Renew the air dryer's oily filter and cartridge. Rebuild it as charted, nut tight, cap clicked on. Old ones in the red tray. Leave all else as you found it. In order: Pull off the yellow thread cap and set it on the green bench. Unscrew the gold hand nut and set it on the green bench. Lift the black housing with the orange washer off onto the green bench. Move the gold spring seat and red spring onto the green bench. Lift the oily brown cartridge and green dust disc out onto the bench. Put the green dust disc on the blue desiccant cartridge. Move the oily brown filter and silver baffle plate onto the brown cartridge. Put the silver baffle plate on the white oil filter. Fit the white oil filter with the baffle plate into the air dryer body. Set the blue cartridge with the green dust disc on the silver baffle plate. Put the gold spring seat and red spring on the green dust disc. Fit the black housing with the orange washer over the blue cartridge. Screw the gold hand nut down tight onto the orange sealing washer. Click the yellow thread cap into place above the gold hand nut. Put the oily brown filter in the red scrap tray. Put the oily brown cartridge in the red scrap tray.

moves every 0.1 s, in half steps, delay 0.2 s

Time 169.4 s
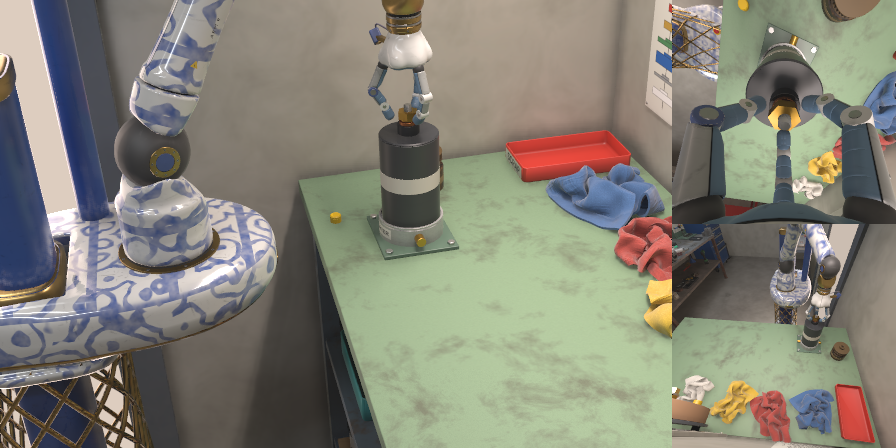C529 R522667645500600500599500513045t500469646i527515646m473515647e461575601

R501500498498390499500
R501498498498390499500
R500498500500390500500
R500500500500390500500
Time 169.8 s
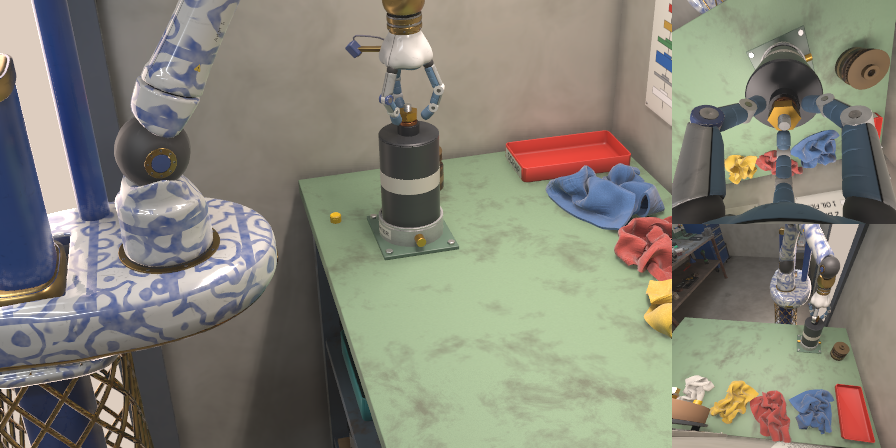C529 R523667645500600500566500575045t500469646i527515646m473515647e463575597

R500500500498390499500
R498500499498390499500
R498500499500390500500e518506478
R500500500500390500500
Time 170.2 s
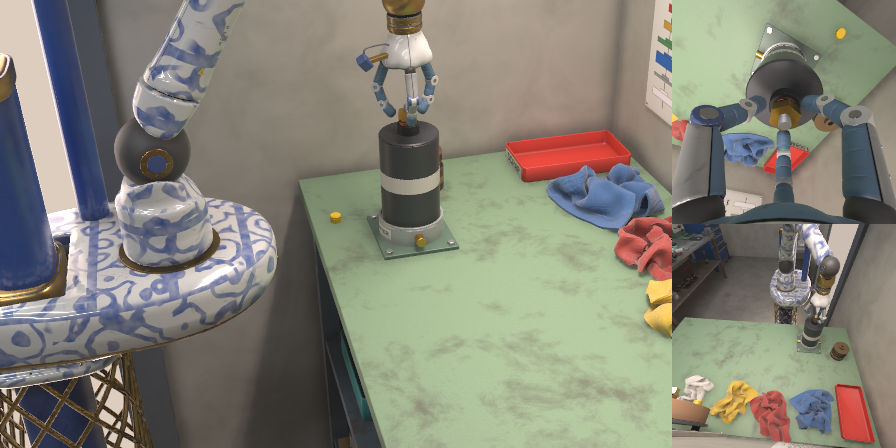C529 R523667645500600500478500598045t500469646i527515646m473515647e465575594

R503498500500390500500
R500498500498390499500
R498500499498390499500
R498500499500390500500
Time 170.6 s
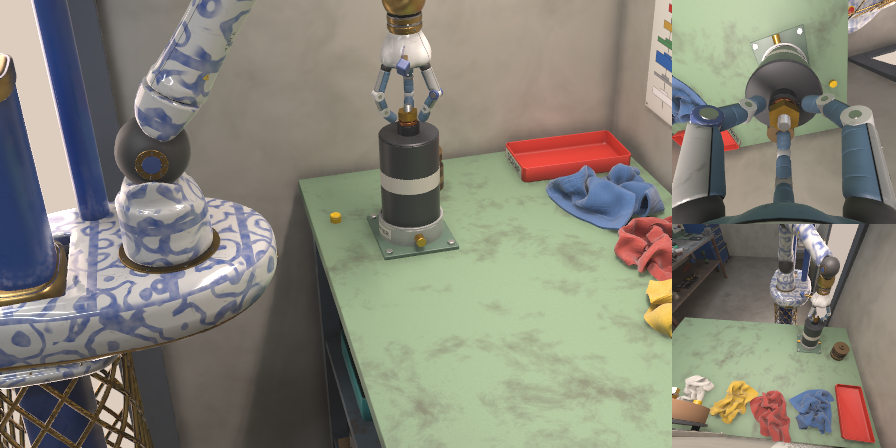C529 R523667645500600500413500550045t500469646i527515646m473515647e469577590

R500500500500390500500
R502500501500390500500
R500500500500398500500t500502500i498499500m503499500
R501502498500434500500t500508500i493496500m508496500e517512480
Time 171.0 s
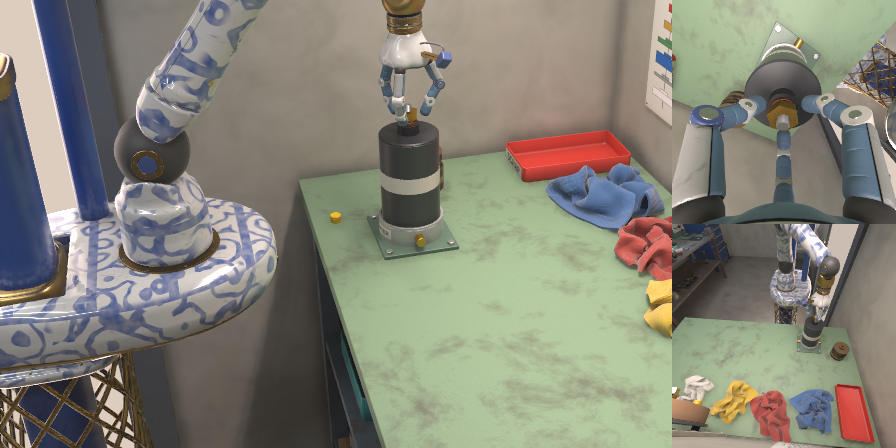C529 R522667645500600500405500470045t500469646i527515646m473515647e473579586

R500502500500470500500t500511500i490495500m511494500
R500502500500490500500t500508500i493496500m507496499
Rt500504499i494497498m507496497
Rt500507497i491494495m511493494
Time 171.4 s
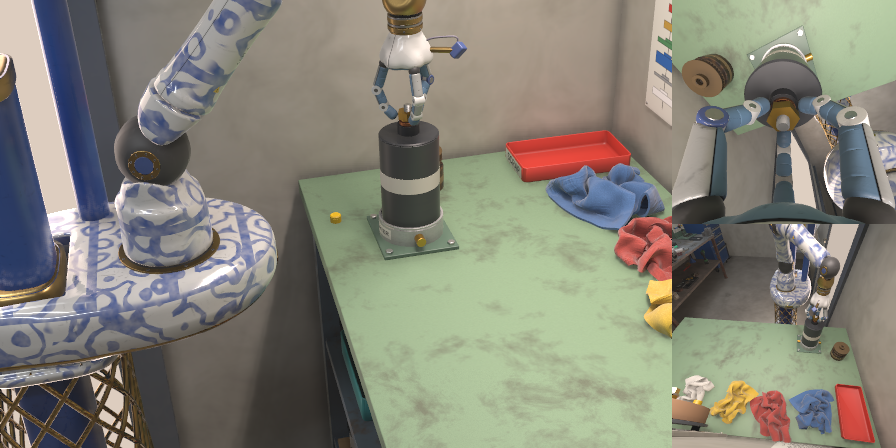C529 R523667645500600500432500426033t500476646i522512647m479512647e476581582

Rt500510495i488493493m514492492
R500498500500510500500m514492493
R500498500500548500500i489494495
R500498500500586500500m513492494
